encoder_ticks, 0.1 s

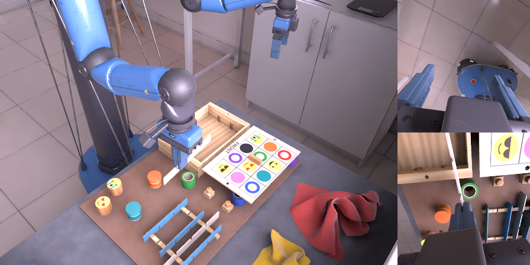R joints 19 2 110 -1 -111 -98, 418 -331 854, 0 -1 -100, 98 -19 0, 1. L joints 12 10 100 0 -110 -12, 481 301 855, 0 0 -100, 0 -100 0, 94. Torso joints 693. Base. Camera 702 -821 1490, -31 65 -69, 90 43 0
2260,2067,3297,2041,782,937,1,2183,2160,3185,2047,799,1913,94,693,0,0,2048

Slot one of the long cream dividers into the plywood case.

2146,2013,3355,2045,773,1024,0,2184,2160,3185,2048,799,1912,94,693,0,0,2048
